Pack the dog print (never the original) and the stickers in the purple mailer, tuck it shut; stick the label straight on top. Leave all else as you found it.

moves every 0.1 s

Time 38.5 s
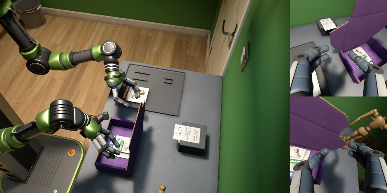C554 R472711343569558457497442418047t500467645i512532647m488532647e356708345 L484723408561557445433500426047t500533646i512469646m488469646e377708451

hold
R500500500 L501501499
hold
hold
hold
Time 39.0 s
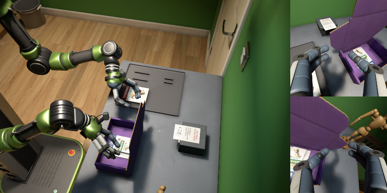C554 R472712343569558457497442418047t500467645i512532647m488532647e356708345 L484724408561557445433500426047t500533646i512469646m488469646e377708451

R507502494493492506500 L514501496497501503500
R516505488487484512500 L528503492494501506500
R524508484484478517500 L538505489492502508500
R526510483484478517500 L537507488493502508500
R521512487489483513500 L523506485495501505500
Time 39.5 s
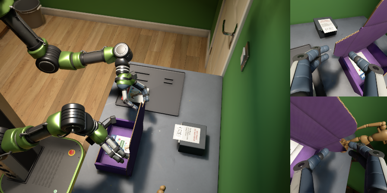C554 R479714339568562462524432431047t500467645i512532647m488532647e367704345 L495726404555557440432489427047t500533646i512469646m488469646e390704451

R515514491493490507500 L508505480
R509517496 L497504477499499501500
R504519498500500500500 L493502477499498501500
R502518500503507496500 L493501484495490505500
R500516502506513493500 L494500491492481508500
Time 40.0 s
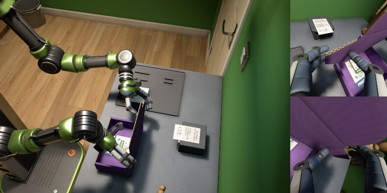C554 R484721337568564464533430437047t500467645i512532647m488532647e370703344 L497727396554557439434485427047t500533646i512469646m488469646e391704449

R498509504511518489500 L493499497491473509500
R495502505515521486500 L491497498492469506500
R492498505520524483500 L488497498493468504500
R492496506524525481500 L488497497494467503500
R492497506528526479500 L488497496495468502500
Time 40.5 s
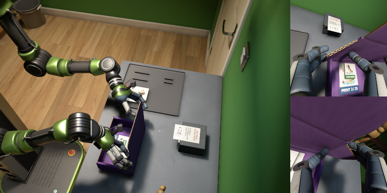C554 R482723338567560456496444417050t500466645i512532647m488534647e362706345 L494727395571558460474469408048t500533646i512469646m488467646e374709449

R493498507529526478500m500496499 L489498494496470501500
R493498509530525477500 L490498492496473500500
R493499510531524477500m500495499 L491497491495476500500m500501500
R494499510531521477500 L492496490493479500500t500502500m500502500
R494501510529518478500 L492496489492481501500
